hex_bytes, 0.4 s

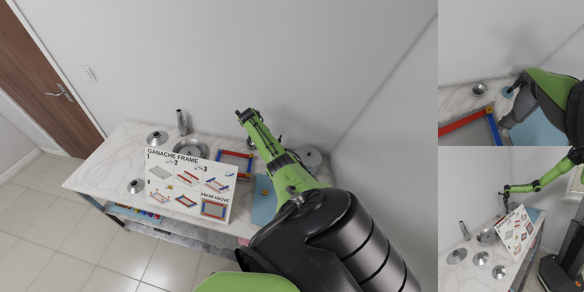R 195 650 626, -7 100 3, 90 5 44, 57, tips 15 -2 125, 15 95 126, 6 44 75, -10 41 66. Base. Head -38 48. Camera 837, 0 74 67, 100 0 0

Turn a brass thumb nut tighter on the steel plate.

624701A5675D80D490B0F8028DA8027FB72D802800800800800800800800800800800800
